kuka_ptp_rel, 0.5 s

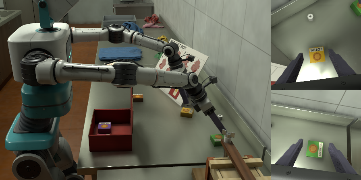R joints 90 15 -114 47 -98 45 -136, 762 -184 85, 57 -1 -82, -3 -100 0, 76. L joints 90 11 -103 48 95 -59 12, 694 83 95, 33 -16 -93, -43 -90 0, 75. Torso joints 364. Base. Camera 283 -1289 750, 10 91 -40, 99 -11 -1

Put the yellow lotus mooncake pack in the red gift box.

R: PTP_REL {A1 -0.07, A2 -0.04, A3 0.03, A4 -0.14, A5 0.06, A6 -0.03, A7 -0.12}
L: PTP_REL {A1 -2.21, A2 -0.26, A3 0.62, A4 -0.90, A5 -1.49, A6 1.43, A7 -0.55}
